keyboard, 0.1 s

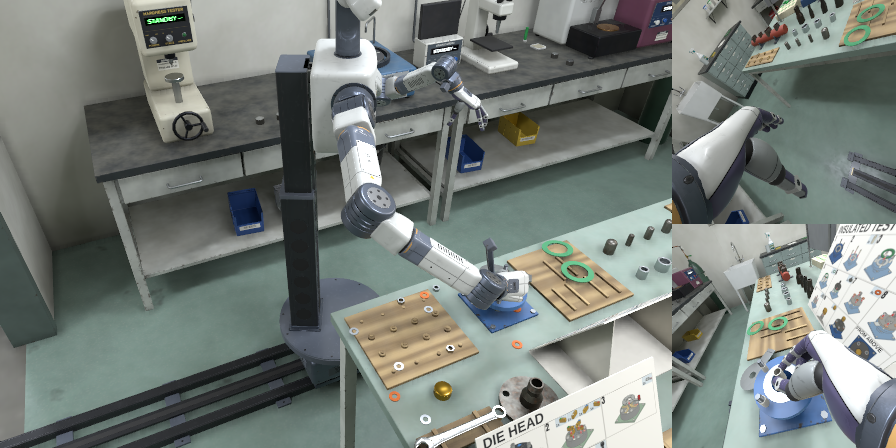R 435 966 1016, 0 62 78, 100 3 -2, 4, tips 15 33 124, 16 59 126, 6 45 66, -10 42 59, -21 40 53. L 465 891 1730, 0 100 0, -96 0 29, 96, tips 15 12 123, 21 -106 124, 4 -106 125, -13 -107 122, -28 -104 102. Base. Camera 1906, 0 61 79, 100 1 0

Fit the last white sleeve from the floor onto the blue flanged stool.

R> a1 f2 s8 i2 x4 thumb 0 1 0
